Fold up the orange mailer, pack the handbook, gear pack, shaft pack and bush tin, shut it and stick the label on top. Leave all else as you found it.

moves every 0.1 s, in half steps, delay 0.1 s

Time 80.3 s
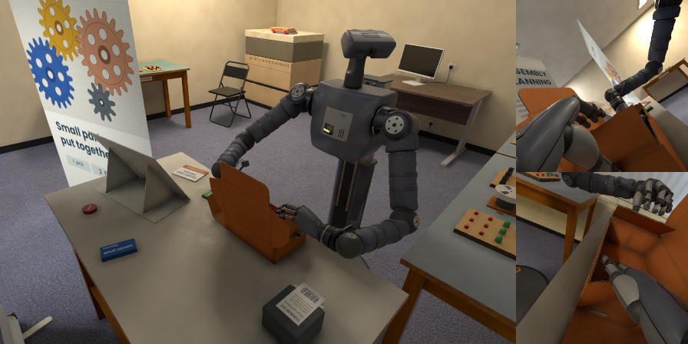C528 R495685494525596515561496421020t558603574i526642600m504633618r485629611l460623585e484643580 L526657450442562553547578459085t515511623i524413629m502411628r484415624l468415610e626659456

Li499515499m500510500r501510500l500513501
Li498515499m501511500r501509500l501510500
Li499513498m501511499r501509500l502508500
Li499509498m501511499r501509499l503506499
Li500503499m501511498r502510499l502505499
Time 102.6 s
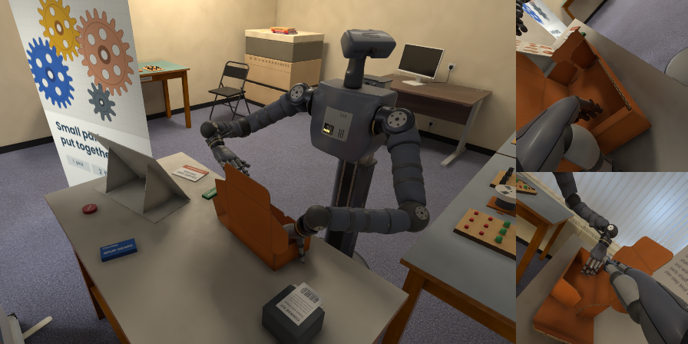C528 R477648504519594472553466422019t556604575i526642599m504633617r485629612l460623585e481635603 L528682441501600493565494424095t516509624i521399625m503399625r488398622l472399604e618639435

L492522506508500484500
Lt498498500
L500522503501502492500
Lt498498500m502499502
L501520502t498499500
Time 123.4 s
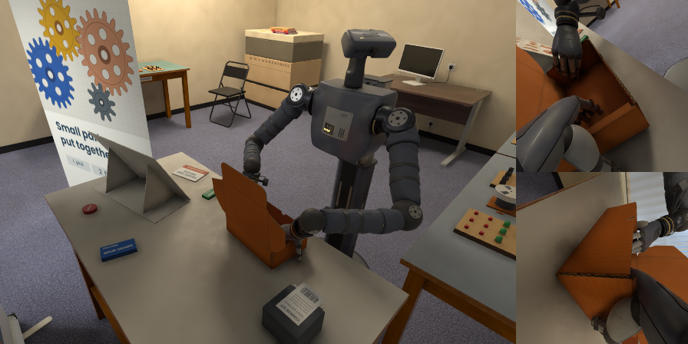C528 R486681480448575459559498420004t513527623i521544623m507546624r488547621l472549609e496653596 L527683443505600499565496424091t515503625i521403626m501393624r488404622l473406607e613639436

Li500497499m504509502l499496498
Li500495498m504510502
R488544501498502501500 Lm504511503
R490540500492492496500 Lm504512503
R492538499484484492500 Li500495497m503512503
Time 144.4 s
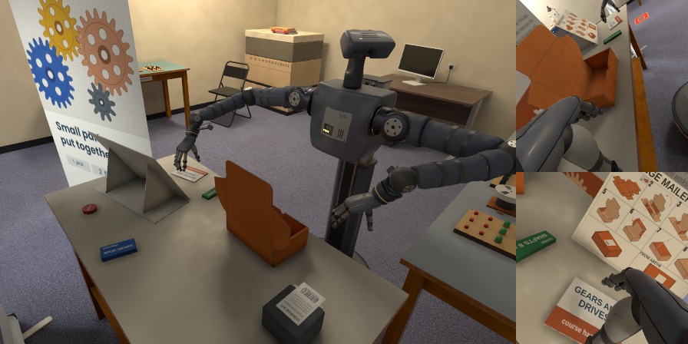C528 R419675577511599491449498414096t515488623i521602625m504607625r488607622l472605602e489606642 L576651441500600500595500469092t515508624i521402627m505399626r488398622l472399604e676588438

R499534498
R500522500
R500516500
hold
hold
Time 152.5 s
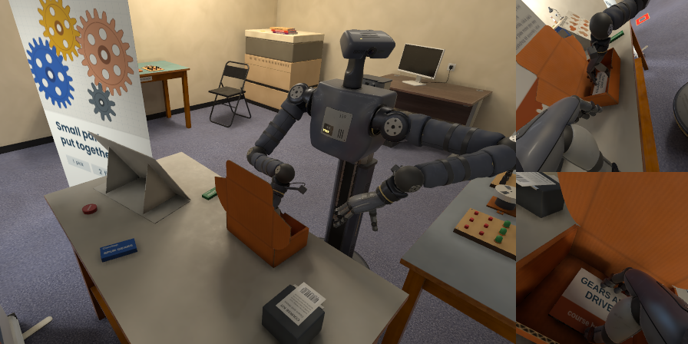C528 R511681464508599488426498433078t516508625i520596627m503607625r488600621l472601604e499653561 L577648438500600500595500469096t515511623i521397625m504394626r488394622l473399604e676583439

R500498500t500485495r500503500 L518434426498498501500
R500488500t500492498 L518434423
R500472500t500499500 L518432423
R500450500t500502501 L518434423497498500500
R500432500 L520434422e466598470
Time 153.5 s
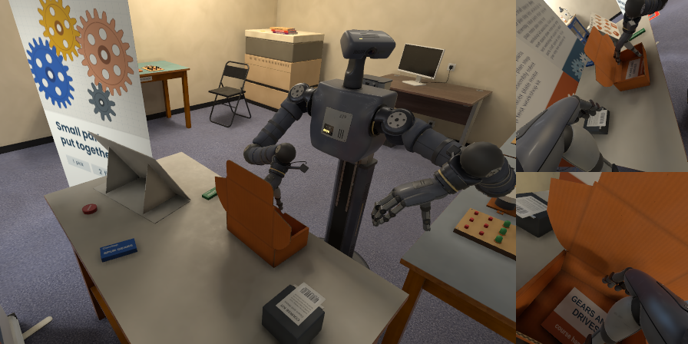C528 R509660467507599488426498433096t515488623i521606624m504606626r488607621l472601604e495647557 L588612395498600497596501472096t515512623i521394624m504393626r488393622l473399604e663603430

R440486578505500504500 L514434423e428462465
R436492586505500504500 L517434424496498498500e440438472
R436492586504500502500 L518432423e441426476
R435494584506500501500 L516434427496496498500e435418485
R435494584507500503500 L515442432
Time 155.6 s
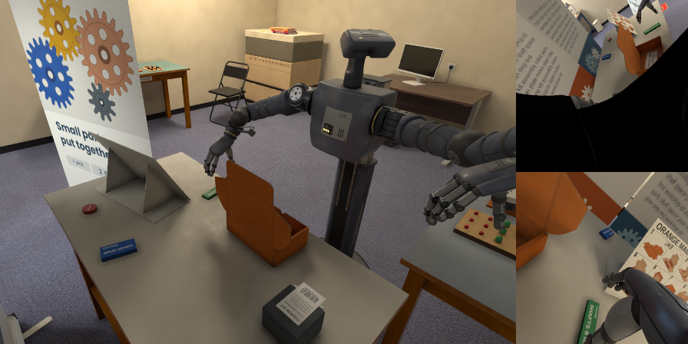C528 R463651528500600500426500433096t515488623i521606624m504606626r488607621l472601604e483624623 L594584362499600494597500474096t515512623i521394624m504393626r488393622l473399604e630574421

B500500473
L497500502 B500500465
R500500503 L497500502 B500500458
R500500503 B500500451
L498498501 B500500444
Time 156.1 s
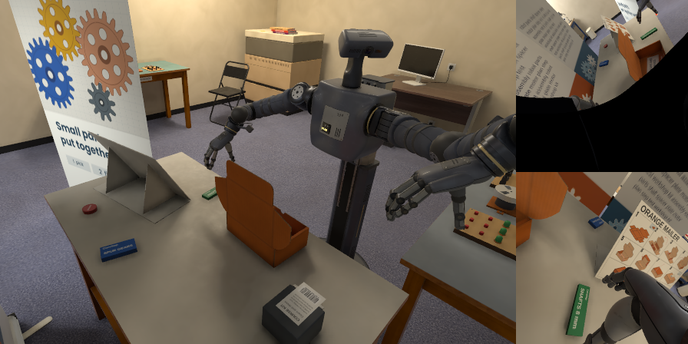C528 R461651543500600500419500442096t515488623i521606624m504606626r488607621l472601604e490624635 L573584364498600494593500464096t515512623i521394624m504393626r488393622l473399604e615575418

L497498502 B500500438
B500500433
R500500503 B500500428
L500500500 B500500424
R501500502 B500500421
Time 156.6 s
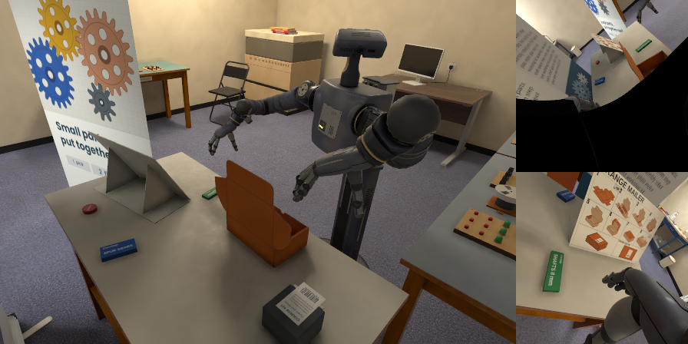C528 R462651576500600500407500462096t515488623i521606624m504606626r488607621l472601604e512624659 L529584375497600495582500443096t515512623i521394624m504393626r488393622l473399604e582574419

B500500419
B500500417
L500498503 B500500416
B500500416
B500500417
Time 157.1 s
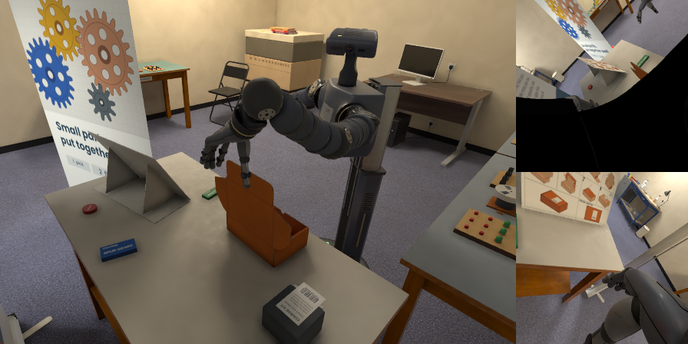C528 R474651616500600500400500492096t515488623i521606624m504606626r488607621l472601604e548624680 L477584405495600496561500421096t515512623i521394624m504393626r488393622l473399604e542574430

L502500499 B500500419
B500500422
B500500425
B500500429
B500500434
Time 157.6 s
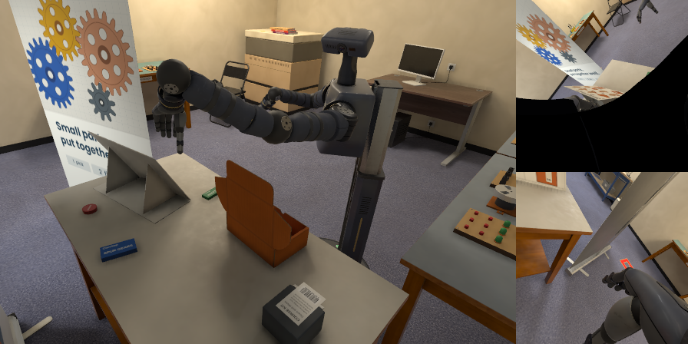C528 R498651650500600500402500522096t515488623i521606624m504606626r488607621l472601604e587624689 L438584448494600497535500406096t515512623i521394624m504393626r488393622l473399604e507574452

B500500440
B500500446
L502500496 B500500453
R499500498 B500500460
B500500468
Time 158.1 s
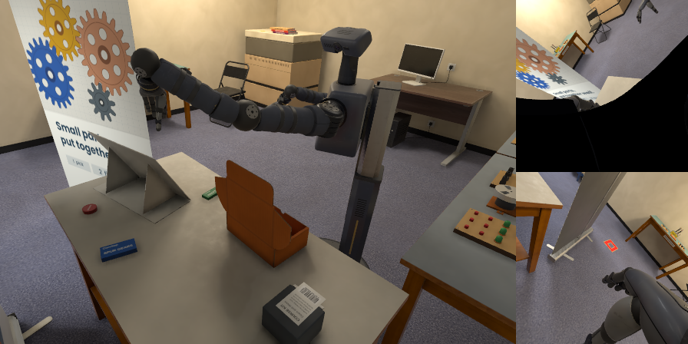C528 R521652670500600500409500542096t515488623i521606624m504606626r488607621l472601604e616624689 L419584485494600499514499401096t515512623i521394624m504393626r488393622l473399604e487574475

B500500476
L500500497 B500500484
R498498497 B500500492
B503500498
L500500497 B510500501
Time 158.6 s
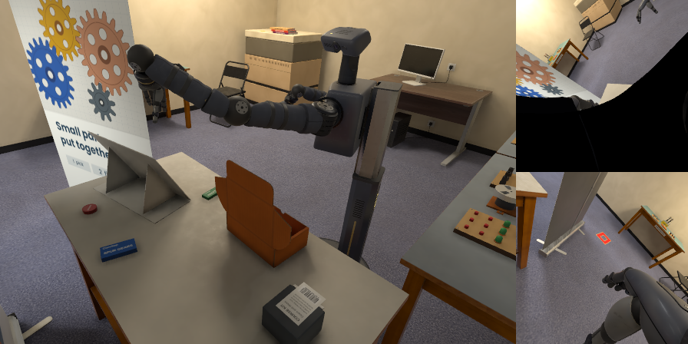C528 R530652676500600500413500550096t515488623i521606624m504606626r488607621l472601604e626624687 L414584499494600499506499400096t515512623i521394624m504393626r488393622l473399604e481574484

B520500501
L495502504500500500500 B529500500
L492504506 B537500499
B545500499
B553500499
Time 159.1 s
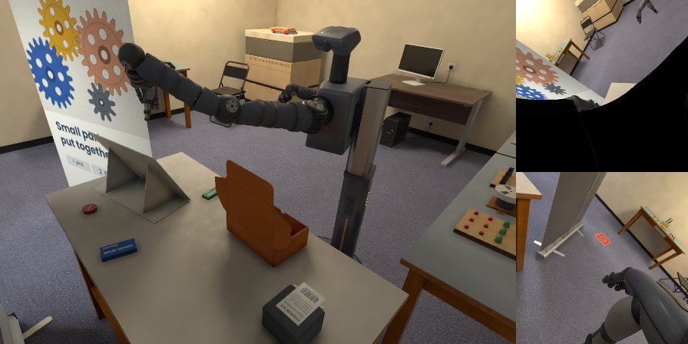C528 R520651681500600500413500550096t515488623i521606624m504606626r488607621l472601604e616624693 L404584505493600500506500400096t515512623i521394624m504393626r488393622l473399604e471575489

B558500499
R497502502 B563500499
B567500499
B569500499
B570500499
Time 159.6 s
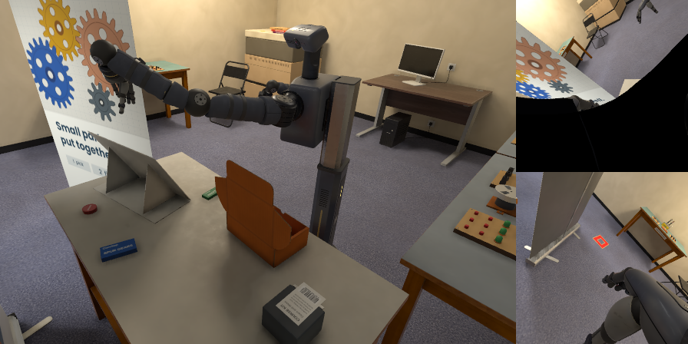C528 R492651698500600500413500550096t515488623i521606624m504606626r488607621l472601604e589624709 L376584521493600500506500400096t515512623i521394624m504393626r488393622l473399604e443575506

B570500499
B568500499
B565500499
B561500499
B556500499
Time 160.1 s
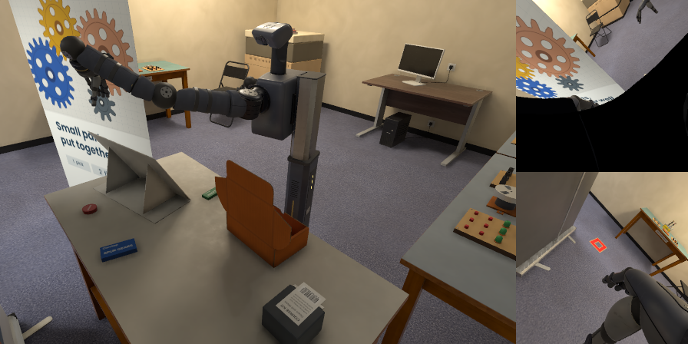C528 R461652717500600500414500550096t515488623i521606624m504606626r488607621l472601604e557624727 L343584541493600499505500400096t515512623i521394624m504393626r488393622l473399604e411575525

B550500499
B543500499
B535500499
B526500500
B516500500
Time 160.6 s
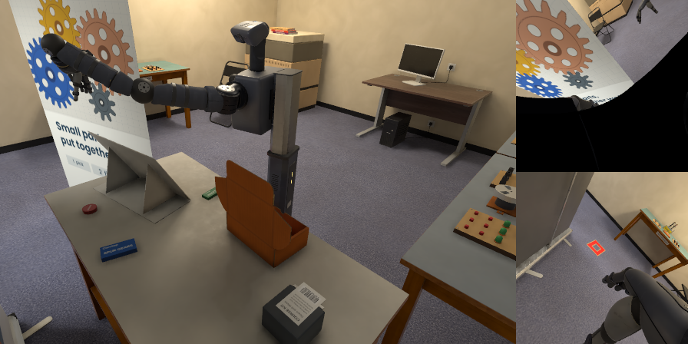C528 R439652730500600500414500551096t515488623i521606624m504606626r488607621l472601604e536624740 L321584554494600499505500400096t515512623i521394624m504393626r488393622l473399604e388575538

B507500500
hold
hold
hold
hold
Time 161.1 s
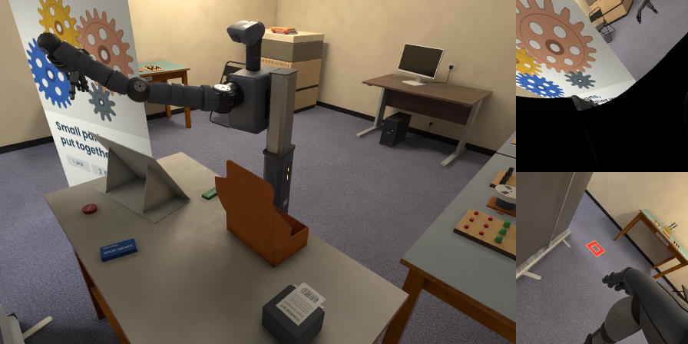C528 R436651732500600500414500551096t515488623i521606624m504606626r488607621l472601604e532624742 L318584556493600500505500400096t515512623i521394624m504393626r488393622l473399604e385575540

hold
hold
hold
hold
hold
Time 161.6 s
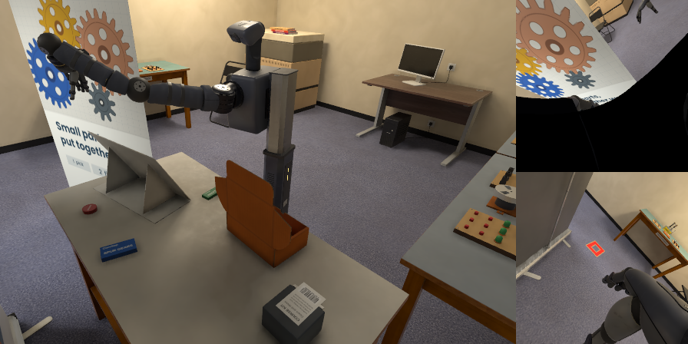C528 R436651732500600500414500551096t515488623i521606624m504606626r488607621l472601604e532624742 L318584556493600500505500400096t515512623i521394624m504393626r488393622l473399604e385575540

hold
hold
hold
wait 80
L507502485500498503500
L514504465
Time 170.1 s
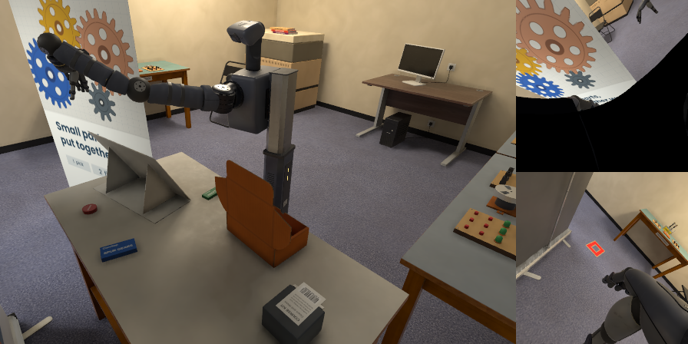C528 R436651732500600500414500551096t515488623i521606624m504606626r488607621l472601604e532624742 L318584556493600500505500400096t515512623i521394624m504393626r488393622l473399604e385575540

L524508438499494506500
L532510418500492507500
L539514403500490510500
L541514399500490510500
L541514399499490508500
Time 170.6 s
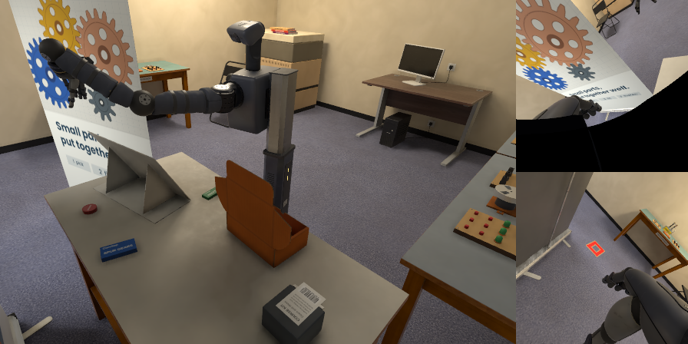C528 R435651732500600500414500551096t515488623i521606624m504606626r488607621l472601604e532624742 L325587536486599498512500401096t515512623i521394624m504393626r488393622l473399604e392583525

L541514399499492508500
L541514399497492510500
L542514398498490511500
L545518401500490510500
L549524403499490508500
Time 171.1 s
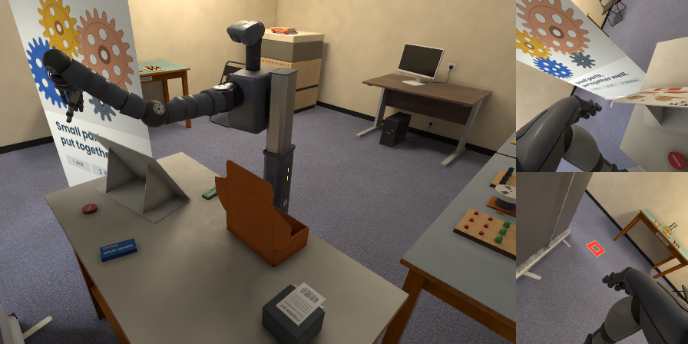C528 R435651732500600500414500551096t515488623i521606624m504606626r488607621l472601604e532624742 L335590512478597495520500402096t515512623i521394624m504393626r488393622l473399604e407587508

L551528407497490510500e590490443
L552532408497490510500
L553534410497490510500
L555536411497490510500
L555536411497492510500
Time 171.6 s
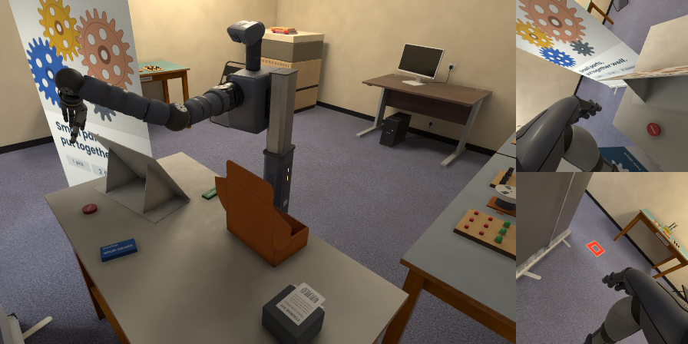C528 R436651732500600500414500551096t515488623i521606624m504606626r488607621l472601604e532624742 L349599483469595490530500405096t515512623i521394624m504393626r488393622l473399604e429585495

L555536411497492510500
L552542415497490510500
L551552424496490508500
L548566433497492507500
L545576443497494507500
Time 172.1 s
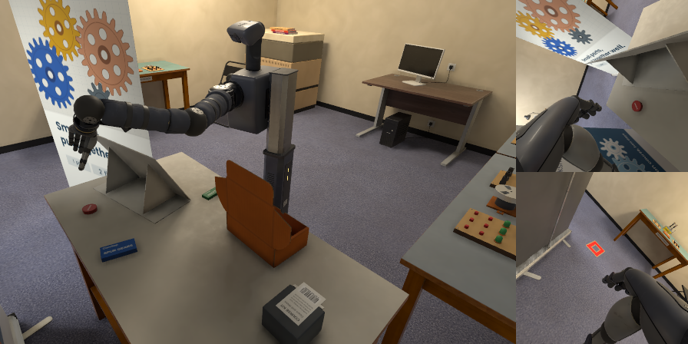C528 R436651732500600500414500551096t515488623i521606624m504606626r488607621l472601604e532624742 L363611461462591485538500407096t515512623i521394624m504393626r488393622l473399604e444587490

L543586450496494505500
L542588452496492505500
L542588455497492507500
L540590459497494507500
L534590468496496505500
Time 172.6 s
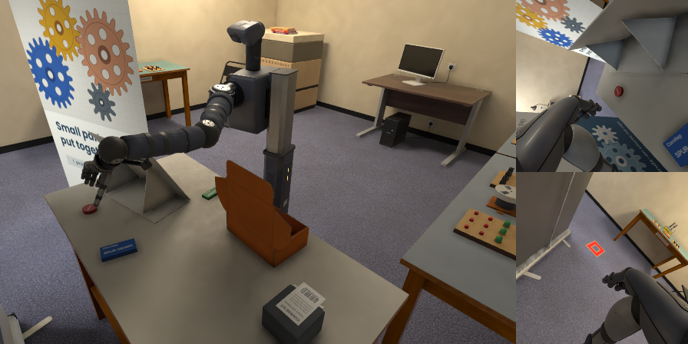C528 R436651732500600500414500551096t515488623i521606624m504606626r488607621l472601604e532624742 L374634447458589480544500410096t515512623i521394624m504393626r488393622l473399604e454597489

L529588479497496502500
L523586488498496501500
L521586495500498503500
L519582499
L518576497498498501500
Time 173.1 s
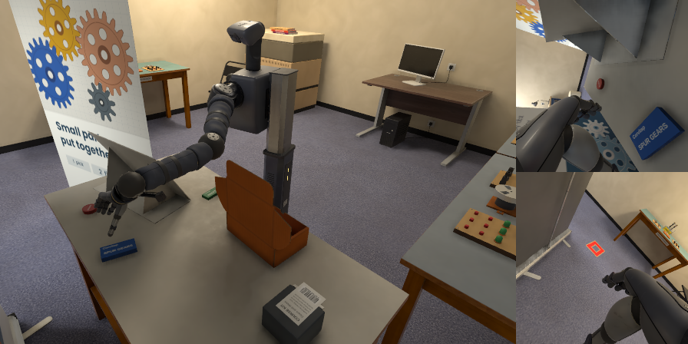C528 R436651732500600500414500551096t515488623i521606624m504606626r488607621l472601604e532624742 L381658443456587478546500411096t515512623i521394624m504393626r488393622l473399604e458609491

L513558498
L507538500
L504518499
L503504500
hold
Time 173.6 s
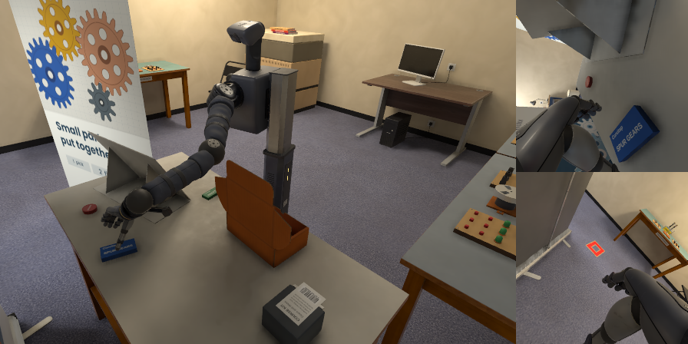C528 R436651732500600500414500551096t515488623i521606624m504606626r488607621l472601604e532624742 L383670442456587476547500412096t515512623i521394624m504393626r488393622l473399604e458616493

hold
hold
hold
L498498501
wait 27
L499514498t500493501i500505501m500503499r500502500l499503502
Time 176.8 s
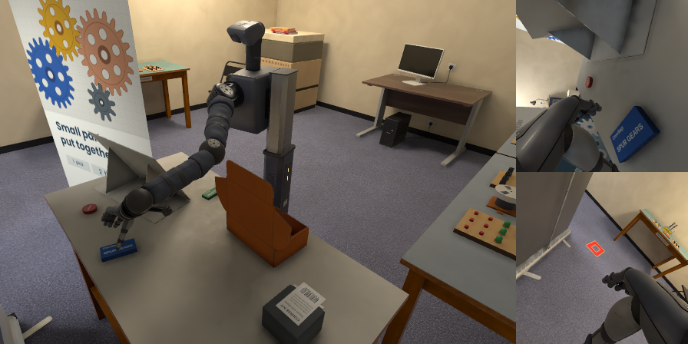C528 R436651732500600500414500551096t515488623i521606624m504606626r488607621l472601604e532624742 L383669443456587477547500412096t515512623i521394624m504393626r488393622l473399604e458616493

L498528497t500485502i500515502m500511500r500511500l499510505
L498540497t500484501i500515501m500512500r500511500l500511505
L499546498t500488500i500512500m500513500r500511500l500510503
L499542498t500490500i500510500m500512500r500511500l500511501
L499532498t500487500i500511500m500512500r500511500l500512500
